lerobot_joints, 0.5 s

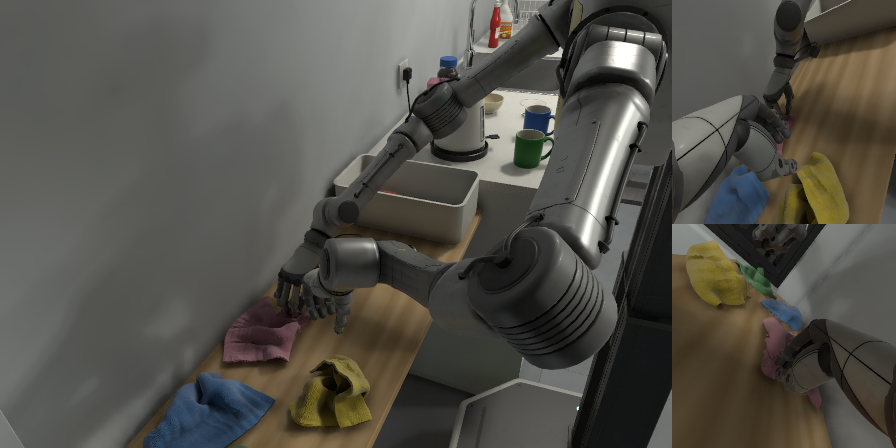R joints 57 -4 -84 45 96 -14 -43, 607 242 23, 12 26 -96, 20 94 28, 0, tips 19 49 130, 25 66 135, 7 65 136, -11 60 131. L joints 7 77 -48 123 43 -29 18, 460 360 143, 0 0 -100, -77 64 0, 35, tips 14 -25 134, 25 -76 135, 7 -76 135, -11 -76 132. Torso joints 927. Camera 139 1014 818, 35 -77 -54, -92 -38 -6
{"right_j1.pos": 56.7, "right_j2.pos": -3.6, "right_j3.pos": -83.8, "right_j4.pos": 44.9, "right_j5.pos": 96.1, "right_j6.pos": -13.8, "right_j7.pos": -43.1, "right_grip.pos": 0, "right_thumb_x.pos": 18.7, "right_thumb_y.pos": 49.3, "right_thumb_z.pos": 130.3, "right_index_x.pos": 24.5, "right_index_y.pos": 65.5, "right_index_z.pos": 135.3, "right_middle_x.pos": 6.9, "right_middle_y.pos": 65.1, "right_middle_z.pos": 135.6, "right_ring_x.pos": -10.9, "right_ring_y.pos": 59.7, "right_ring_z.pos": 131.2, "left_j1.pos": 7.3, "left_j2.pos": 77.0, "left_j3.pos": -47.7, "left_j4.pos": 122.6, "left_j5.pos": 42.6, "left_j6.pos": -29.3, "left_j7.pos": 17.7, "left_grip.pos": 34, "left_thumb_x.pos": 14.4, "left_thumb_y.pos": -25.3, "left_thumb_z.pos": 134.1, "left_index_x.pos": 24.7, "left_index_y.pos": -76.1, "left_index_z.pos": 135.1, "left_middle_x.pos": 6.8, "left_middle_y.pos": -76.4, "left_middle_z.pos": 135.4, "left_ring_x.pos": -11.2, "left_ring_y.pos": -76.1, "left_ring_z.pos": 131.8, "t1.pos": 926.5}

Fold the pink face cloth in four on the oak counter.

{"right_j1.pos": 58.9, "right_j2.pos": -1.3, "right_j3.pos": -92.3, "right_j4.pos": 50.0, "right_j5.pos": 86.1, "right_j6.pos": -8.2, "right_j7.pos": -25.2, "right_grip.pos": 0, "right_thumb_x.pos": 20.7, "right_thumb_y.pos": 69.3, "right_thumb_z.pos": 120.3, "right_index_x.pos": 22.1, "right_index_y.pos": 45.9, "right_index_z.pos": 127.5, "right_middle_x.pos": 6.0, "right_middle_y.pos": 54.4, "right_middle_z.pos": 130.7, "right_ring_x.pos": -10.9, "right_ring_y.pos": 59.5, "right_ring_z.pos": 131.2, "left_j1.pos": 7.3, "left_j2.pos": 77.0, "left_j3.pos": -47.6, "left_j4.pos": 122.6, "left_j5.pos": 42.6, "left_j6.pos": -29.4, "left_j7.pos": 17.7, "left_grip.pos": 34, "left_thumb_x.pos": 14.0, "left_thumb_y.pos": -25.1, "left_thumb_z.pos": 134.1, "left_index_x.pos": 24.6, "left_index_y.pos": -76.2, "left_index_z.pos": 135.1, "left_middle_x.pos": 6.8, "left_middle_y.pos": -76.5, "left_middle_z.pos": 135.4, "left_ring_x.pos": -11.2, "left_ring_y.pos": -76.1, "left_ring_z.pos": 131.8, "t1.pos": 926.3}
